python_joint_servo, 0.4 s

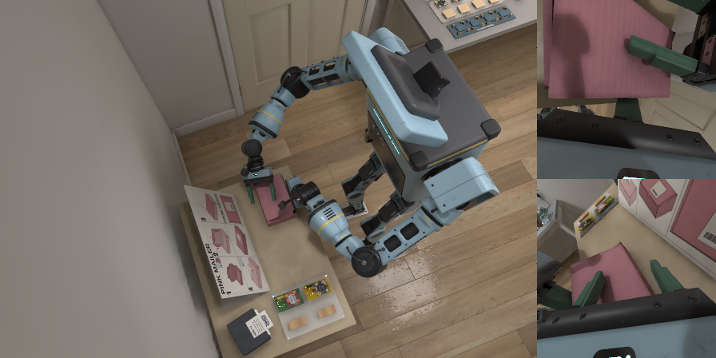R joints 60 33 -69 73 115 -45 -56, 521 -80 71, 12 83 -54, 90 -32 -29, 80. L joints 67 16 -85 95 51 -57 81, 413 -79 63, 17 -48 -86, -1 -87 49, 0. Torso joints 499. Base. Camera 615 459 1576, -9 -38 -92, -93 35 -5
right.servo_j([1.050, 0.578, -1.208, 1.270, 2.010, -0.782, -0.970])
right.gripper.move(0.080)
left.servo_j([1.161, 0.280, -1.482, 1.650, 0.893, -0.995, 1.415])
left.gripper.move(0.000)
torso.move(0.499)
base.move(0.000, 0.000, 0.000)

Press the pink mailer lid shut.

right.servo_j([1.050, 0.579, -1.219, 1.275, 1.992, -0.775, -0.972])
left.servo_j([1.165, 0.280, -1.480, 1.649, 0.899, -0.997, 1.411])
